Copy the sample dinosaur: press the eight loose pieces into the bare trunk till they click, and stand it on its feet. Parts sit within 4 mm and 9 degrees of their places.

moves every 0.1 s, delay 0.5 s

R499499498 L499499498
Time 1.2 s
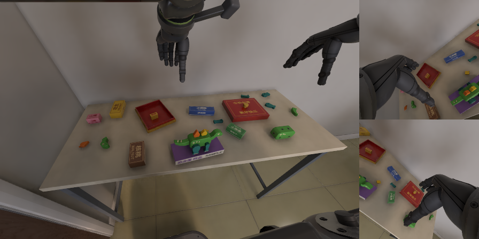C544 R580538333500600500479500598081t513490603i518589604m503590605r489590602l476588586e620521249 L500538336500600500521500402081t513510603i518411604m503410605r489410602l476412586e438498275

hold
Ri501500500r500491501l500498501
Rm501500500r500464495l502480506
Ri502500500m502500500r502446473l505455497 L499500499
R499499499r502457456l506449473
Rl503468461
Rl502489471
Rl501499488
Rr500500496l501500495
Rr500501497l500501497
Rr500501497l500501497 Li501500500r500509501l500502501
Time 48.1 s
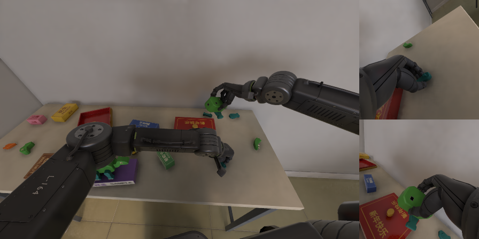C544 R537578355454588512468471590043t512508604i520564605m505565605r492529584l481536584e620552279 L542622315500600500411500455012t512474605i520449605m505449605r491464547l482465543e447570299

Lt500502500l500500503
Lt500498500m500499500r500500502l500500501
L500498499t500498500i500497500r500500504l501501503
L499496499t500493500i500502500m500502500r500500503l501501502e499504499
L499491499t501490499i500505500m500504499r500499499l501500499e499505499
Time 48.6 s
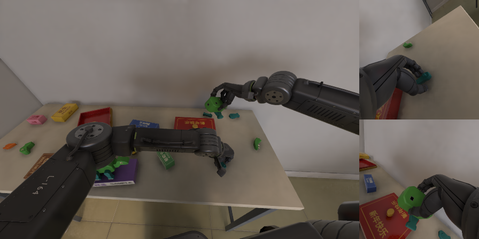C544 R537578355454588512468471590043t512508604i520564605m505565605r492529584l481536584e620552279 L542622315500600500411500455028t512481604i520441605m505442605r491466549l481466545e447570299

L498482499m500504499r500500497e498504499
L495474499499499498500t500502500i500502500m500498500r500500501l500500501
L486467501498496497500r500500502l500500501
L473464504497493494500r500500502
L457464507496488490500r500500501l500500501
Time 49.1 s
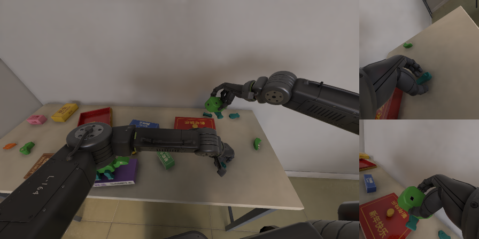C544 R537578355454588512468471590043t512508604i520564605m505565605r492529584l481536584e620552279 L542622315500600500411500455030t513481604i520436605m505441605r492466555l482467550e447570299

L442466510494483487500
L430468512493479485500
L423469513493477484500
L420470513494476485500e422501464
L419471513496475486500e428498459
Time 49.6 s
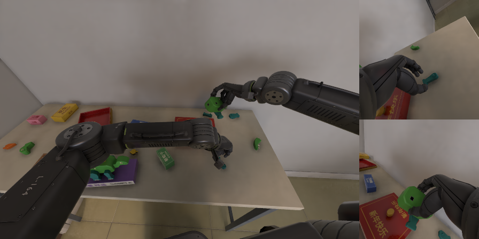C544 R537578355454588512468471590043t512508604i520564605m505565605r492529584l481536584e620552279 L538611316504600498413502450028t513481604i520440605m505440605r492466555l482467549e442570298

L419471513497475487500e432495454
L419471513498475488500e440495451
L419471512499474489500e445491448
L420471512500474491500
L420471512502474493500
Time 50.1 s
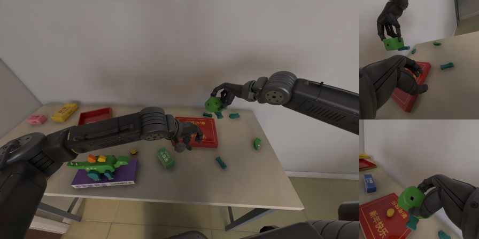C544 R537578355454588512468471590043t512508604i520564605m505565605r492529584l481536584e621552279 L514599321524597494430513429029t513481604i520439605m505440605r492466555l482467550e414571290

L420471512503474495500
L420470512503474496500
L423471511504475498500
L430473510504477500500
L440477508504481501500
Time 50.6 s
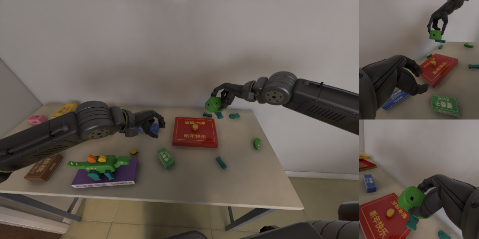C544 R537578355454588512468471590043t512508604i520564605m505565605r492529584l481536584e621552279 L480587327541591505465521409029t513481604i520439605m505440605r492466555l482467550e390569271

L455482506503485501500
L470488504502490501500
L483493502
hold
hold
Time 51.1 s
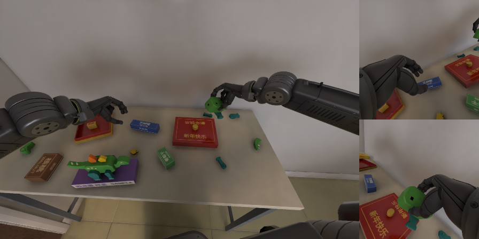C544 R537578355454588512468471590043t512508604i520564605m505565605r492529584l481536584e621552279 L450575333540589523498526404029t513481604i520439605m505440605r492466555l482467550e378563252

hold
hold
hold
hold
L501500499
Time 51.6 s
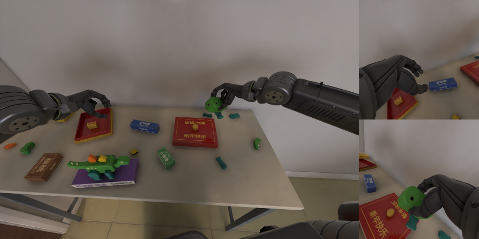C544 R537578355454588512468471590043t512508604i520564605m505565605r492529584l481536584e621552279 L439572335536588530509528405029t513481604i520439605m505440605r492466555l482467550e375561246

hold
hold
L501499499
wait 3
R500498499 Le499495499
R500495499 L500496498
R500490499e500492501 L500491498e500490500
R500484498e500485501 L500485498e500486500
R500478498e500478500 L500479499e500479500
R500473498e500473500 L500473499e500474500
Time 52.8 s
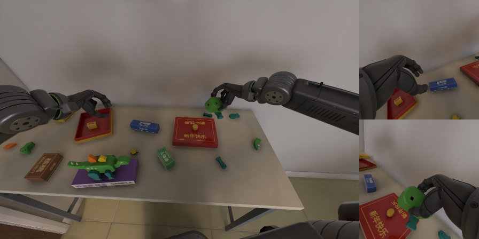C544 R537578355454588512468471590043t512508604i520564605m505565605r492529584l481536584e621552279 L440572335536588530509528405029t513481604i520439605m505440605r492466555l482467550e375561246

R500468499e500470501 L499468499e500470501
R500463499e499468501 L499463499e500468502
R500466499e499471501 L500466499e501471502
R500468499e499472501 L500469499e500472502
R500474499e500476501 L500475499e500476501
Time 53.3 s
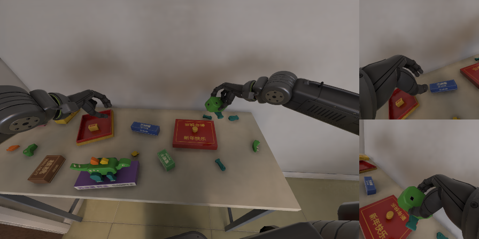C544 R537578355454588512468471590043t512508604i520564605m505565605r492529584l481536584e621552279 L440572335536588530509529405029t513481604i520439605m505440605r492466555l482467550e375560246

R500477499e500477501 L500477499e500478500
R500476499e500476501 L500476498e500477500
R500472499e500473501 L500473498e500474500
R500470498e500471501 L500471498e500472500
R500469498e500470501 L500469499e500470501
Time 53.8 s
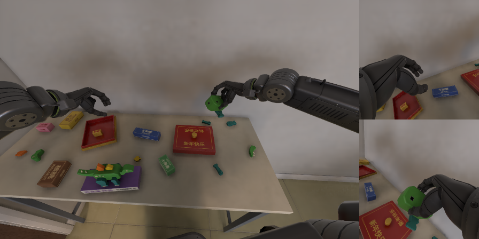C544 R537576355454588512468471590043t512508604i520564605m505565605r492529584l481536584e621552279 L440569335536588530509528405029t513481604i520439605m505440605r492466555l482467550e375560247

R500469498e500469501 L500469499e500470501
R500468499e499469501 L500469499e500469501
R500470499e499471501 L500471499e500472501
R500473499e499475501 L500474498e500475500
R500475499e499477501 L500476498e501478501
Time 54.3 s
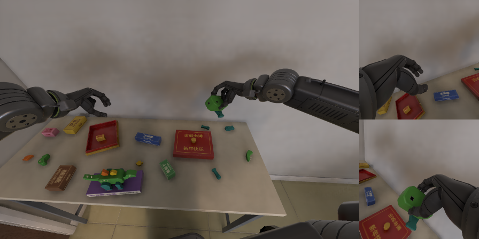C544 R537577355454588512468471590043t512508604i520564605m505565605r492529584l481536584e621552279 L440570335536588530509528405029t513481604i520439605m505440605r492466555l482467550e375560246

R500476498e500477501 L500476498e500478500
R500473498e500474501 L500473499e500475501
R500471498e500472501 L500471499e500472501
R500470499e499471501 L500471499e500471501
R499473499e499473501 L500473498e500474500
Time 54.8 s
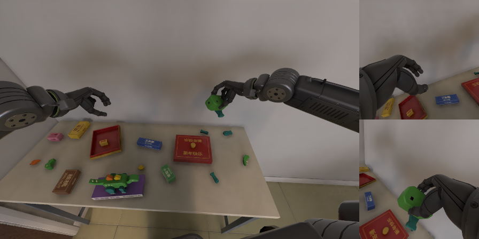C544 R537576355454588512468471590043t512508604i520564605m505565605r492529584l481536584e621552279 L440569335536588530509528405029t513481604i520439605m505440605r492466555l482467550e375560246

R499475499e499476501 L499476498e501477500
R499476498e499477501 L499477499e500477500
R500476498e500477501 L500477499e500477501
R500477498e500476501 L500478499e500477500
R500481499e500476501 L500480498e500478499
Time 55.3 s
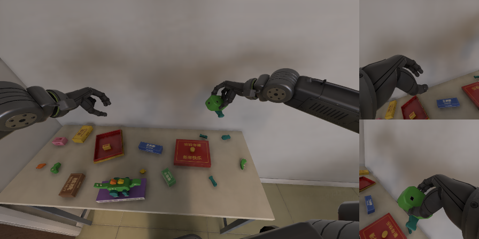C544 R537576355454588512468471590043t512508604i520564605m505565605r492529584l481536584e621553279 L440570335536588530509528405029t513481604i520439605m505440605r492466555l482467550e375560247

R500486499e500481501 L500486498e500483500
L500492498
hold
hold
hold
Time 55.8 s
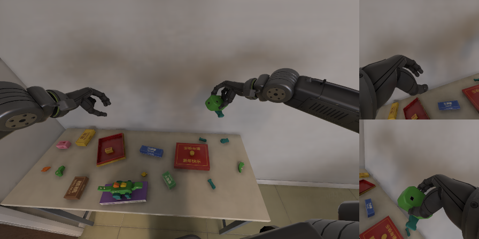C544 R537576355454588512468471590043t512508604i520564605m505565605r492529584l481536584e621552279 L440570335536588530509528405029t513481604i520439605m505440605r492466555l482467550e375559246

R500498498
hold
hold
R499502497501499498500
R498507497501496495500
R496518495501491489500
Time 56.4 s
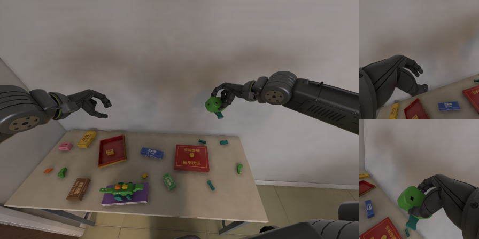C544 R537578355454588512468471590043t512508604i520564605m505565605r492529584l481536584e621552279 L440571335536588530509528405029t513481604i520439605m505440605r492466555l482467550e375560246

R495530493502485483500
R494542489502478476500
R494552487503472471500
R496557484503467469500
R497558482503464469500
R499557480502462471500
R500555479502460472500e483504525
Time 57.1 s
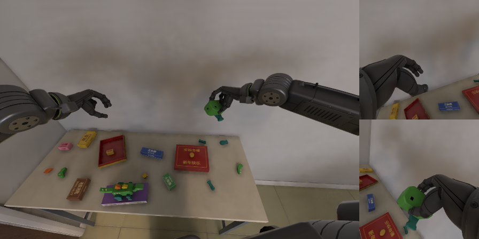C544 R536583354462592510458473587043t512508604i520564605m505565605r492529584l481536584e620552280 L440571335536588530509528405029t513481604i520439605m505440605r492466555l482467550e375560246

R501553478501459475500e483503524
R502550477501458477500
R503548476500457479500
R504545475499455481500
R504543474497454483500
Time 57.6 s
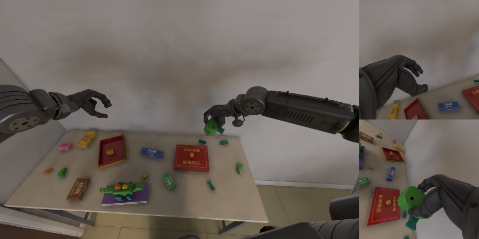C544 R536606348499600505419496558043t512508604i520564605m505565605r492529584l481536584e615554289 L440571335536588530509528405029t513481604i520439605m505440605r492466555l482467550e375560246

R504542473496454485500
R505540473495454487500e480510519
R505538472494453489500e480509518
R506535472493453491500
R506533472492453493500
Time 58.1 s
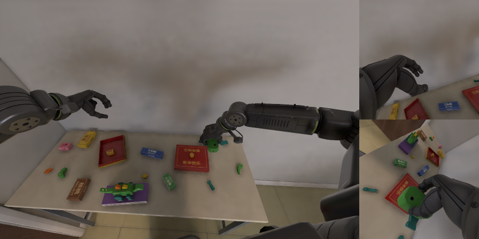C544 R538627340525596514403525504043t512509604i520564605m505565605r492529584l481536584e609557297 L440572335536588530509528405029t513481604i520439605m505440605r492466555l482467550e375560246

R506532471490453495500
R506531470489453497500
R505529469487453499500
R506528469486454501500e480515511
R506526468484455502500
